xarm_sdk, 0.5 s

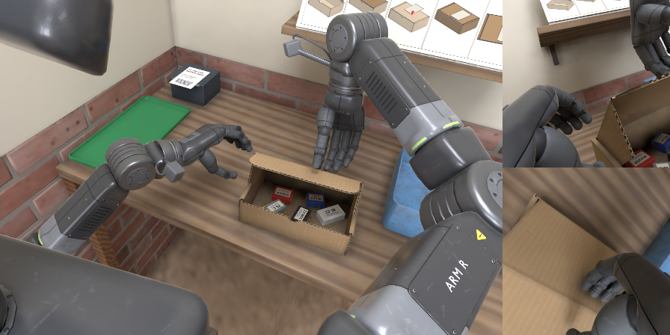R 495 -201 188, -68 6 -73, 71 -16 -68, 49, tips 15 15 124, 21 79 125, 4 78 125, -12 79 122, -28 81 109. L 519 -38 126, 36 -61 -70, -78 21 -59, 49, tips 15 -15 124, 21 -78 125, 4 -79 125, -13 -79 122, -28 -81 109. Base. Camera -12 -194 614, 72 17 -68, 27 -96 4
right.set_servo_cartesian([495.1, -201.3, 187.6, -136.8, 3.6, 81.1])
right.set_gripper_position(433)
right.move_thumb(15.1, 14.7, 124.2)
right.move_index(21.1, 79.0, 125.1)
right.move_middle(4.0, 78.4, 124.7)
right.move_ring(-12.4, 79.3, 121.8)
right.move_little(-27.7, 81.3, 109.3)
left.set_servo_cartesian([518.7, -38.0, 126.0, -140.2, -23.7, -123.4])
left.set_gripper_position(432)
left.move_thumb(14.8, -14.8, 124.3)
left.move_index(20.8, -78.4, 125.3)
left.move_middle(3.5, -78.9, 125.0)
left.move_ring(-12.6, -79.1, 121.9)
left.move_little(-27.8, -81.4, 109.3)
base.move(0.0, 0.0, 0.0)

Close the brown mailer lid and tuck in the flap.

right.set_servo_cartesian([494.8, -201.3, 187.2, -136.8, 3.6, 81.1])
right.move_thumb(14.8, 15.2, 124.3)
right.move_index(21.0, 77.9, 126.1)
right.move_ring(-12.3, 78.9, 121.8)
right.move_little(-27.6, 81.4, 109.3)
left.set_servo_cartesian([512.5, -39.0, 110.4, -151.3, -40.4, -107.8])
left.set_gripper_position(429)
left.move_thumb(14.5, -14.8, 124.3)
left.move_index(20.8, -78.2, 125.3)
left.move_ring(-12.6, -79.2, 121.9)
left.move_little(-27.4, -81.0, 109.1)
